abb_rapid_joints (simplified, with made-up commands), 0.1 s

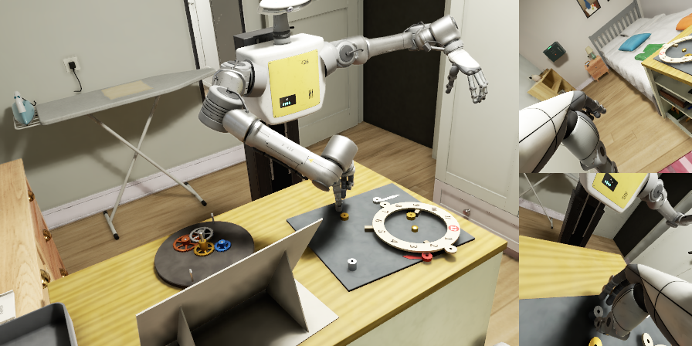R joints 87 52 -105 79 -37 71 66, 571 -155 49, 1 -1 -100, -72 70 -1, 30, tips 15 28 134, 26 74 135, 6 74 136, -11 44 71. L joints 14 88 1 135 71 -77 51, 520 417 211, 0 0 -100, -100 0 0, 104, tips 9 10 133, 25 -112 135, 7 -113 135, -11 -113 131. Torso joints 676. Base. Camera 1458 -836 762, -79 38 -48, 48 87 -11
T_ROB_R: MoveAbsJ [86.7,52.5,-105.0,78.8,-37.0,71.3,66.5], v10, fine, tool0;
T_ROB_R: g_MoveTo 29.9;
T_ROB_R: Set_thumb [14.8,27.6,134.0];
T_ROB_R: Set_index [26.1,73.7,135.3];
T_ROB_R: Set_middle [6.5,73.6,135.6];
T_ROB_R: Set_ring [-10.9,43.5,71.2];
T_ROB_L: MoveAbsJ [13.9,88.2,0.9,134.8,70.8,-76.7,50.6], v10, fine, tool0;
T_ROB_L: g_MoveTo 103.7;
T_ROB_L: Set_thumb [8.8,9.9,133.1];
T_ROB_L: Set_index [24.9,-112.5,134.8];
T_ROB_L: Set_middle [6.5,-112.6,135.3];
T_ROB_L: Set_ring [-11.3,-113.2,131.3];
Set_torso [676.1];
Set_base [0.0,0.0,0.0];

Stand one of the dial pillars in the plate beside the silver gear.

T_ROB_R: MoveAbsJ [86.6,52.6,-105.0,78.9,-37.1,71.2,66.4], v10, fine, tool0;
T_ROB_R: g_MoveTo 30.3;
T_ROB_R: Set_thumb [14.2,27.2,134.0];
T_ROB_R: Set_index [26.1,74.5,135.5];
T_ROB_R: Set_ring [-10.9,43.6,70.5];
T_ROB_L: MoveAbsJ [13.9,88.2,0.8,134.8,70.8,-76.7,50.6], v10, fine, tool0;
Set_base [0.0,-0.1,0.0];
